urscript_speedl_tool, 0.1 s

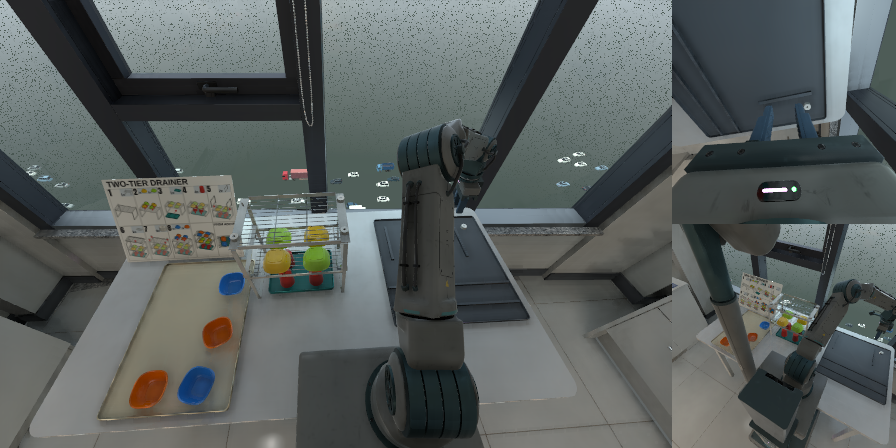R 422 611 623, 10 99 -3, 9 3 100, 31. Base. Camera 790, 0 75 66, 100 0 0

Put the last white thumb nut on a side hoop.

speedl(in_tool([-0.176, 0.073, 0.181, -0.07, 0.15, -1.15]), a=5)
rq_move(184)
set_base([0.000, 0.000, 0.00])
